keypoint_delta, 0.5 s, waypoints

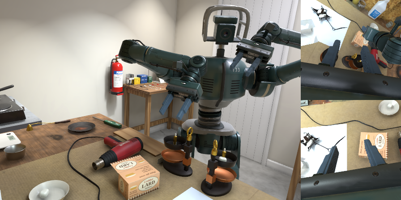R 77 217 677, -47 68 -56, -78 -3 62, 56. L 305 72 739, -60 61 -52, -76 -25 59, 45. Base. Camera 1394, 1 25 97, 100 -5 0

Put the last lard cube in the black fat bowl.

R322520443442491519476492551 L500500500 B500500500
